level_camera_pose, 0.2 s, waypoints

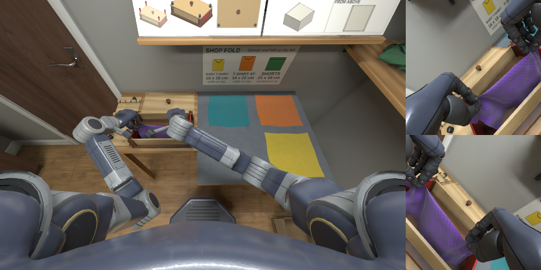R -131 582 389, -5 98 17, -30 -17 94, 0, tips 14 39 123, 21 49 125, 5 49 124, -13 47 121, -27 49 110. L -304 581 384, 5 98 17, -27 18 -94, 0, tips 15 -43 122, 22 -48 125, 7 -52 127, -13 -47 122, -27 -49 109. Base. Head 0 60. Camera 724, 0 87 50, 100 0 0
R467645347495598517470483594000t500500500i500500500m500500500r500500500l500500500 L424645346505598517473518406000t500500500i500500500m500500500r500500500l500500500 B500500500 E500500

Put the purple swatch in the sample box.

R467649349495598519471480593000t505531483i497480490m500491496 L424649348506598519473520406000t505470484i497520490m498513492
